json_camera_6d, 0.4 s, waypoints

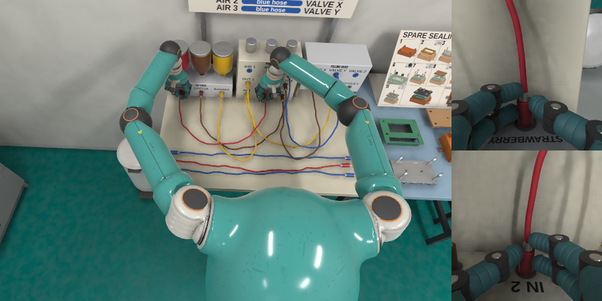R 164 -218 1187, -9 41 91, -99 6 -12, 6, tips 0 -12 145, 12 10 147, -12 11 146. L -191 -233 1193, -1 45 89, -99 -11 5, 6, tips 0 10 143, 12 -12 145, -12 -14 146. Base. Camera 951, 2 -51 -86
{"right": {"position": [0.164, -0.218, 1.187], "rotation": [0.102, 0.911, -0.398, -0.991, 0.057, -0.122], "gripper": 0.006, "thumb": [0.000, -0.012, 0.145], "index": [0.012, 0.010, 0.147], "middle": [-0.012, 0.011, 0.146]}, "left": {"position": [-0.191, -0.233, 1.193], "rotation": [-0.123, 0.887, -0.445, -0.992, -0.115, 0.046], "gripper": 0.006, "thumb": [0.000, 0.010, 0.143], "index": [0.012, -0.012, 0.145], "middle": [-0.012, -0.014, 0.146]}, "base": [0.000, 0.000, 0.000]}

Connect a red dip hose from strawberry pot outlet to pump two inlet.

{"right": {"position": [0.165, -0.221, 1.171], "rotation": [0.108, 0.908, -0.405, -0.990, 0.061, -0.126], "gripper": 0.031, "thumb": [0.000, -0.024, 0.146], "index": [0.012, 0.023, 0.147], "middle": [-0.012, 0.023, 0.147]}, "left": {"position": [-0.191, -0.235, 1.178], "rotation": [-0.123, 0.888, -0.444, -0.992, -0.115, 0.046], "gripper": 0.033, "thumb": [0.000, 0.027, 0.146], "index": [0.012, -0.026, 0.147], "middle": [-0.012, -0.026, 0.147]}, "base": [-0.001, 0.000, 0.000]}
